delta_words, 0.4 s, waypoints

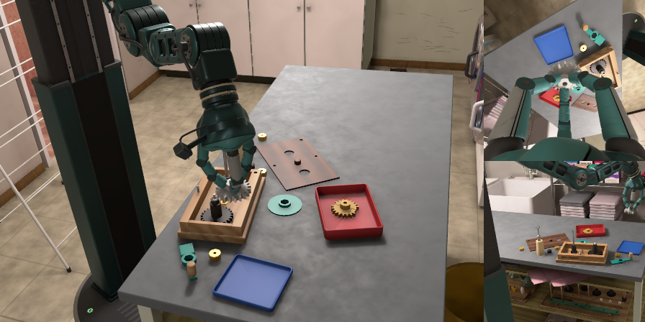R -54 502 754, 2 99 10, -27 -10 96, 17, tips 0 -15 152, 14 8 152, -16 9 152. Base. Camera 747, -4 52 85, 100 7 0

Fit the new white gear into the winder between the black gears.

R left 25 down 56 away 144 cw 3 close 15t499510495i486495493m513491492 B500500500
